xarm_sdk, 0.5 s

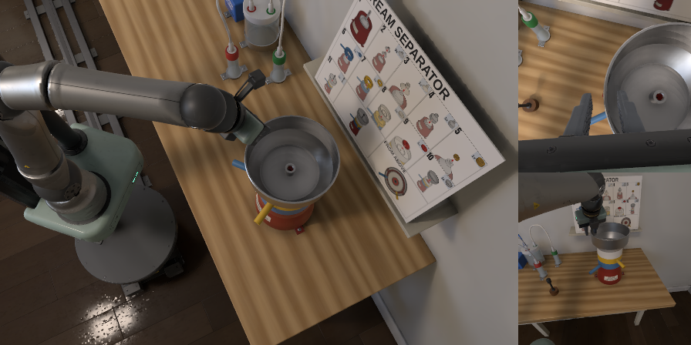R 513 211 1128, 29 41 -87, 88 -48 7, 30. Base. Camera 647 -172 1934, -11 33 -94, 95 31 -1
arm.set_servo_cartesian([512.7, 211.4, 1128.5, 175.4, -29.6, 63.6])
arm.set_gripper_position(232)
base.move(0.0, 0.0, 0.0)

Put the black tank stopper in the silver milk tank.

arm.set_servo_cartesian([433.6, 242.2, 1112.6, 176.7, -27.1, 63.4])
base.move(-0.1, 0.1, 0.0)
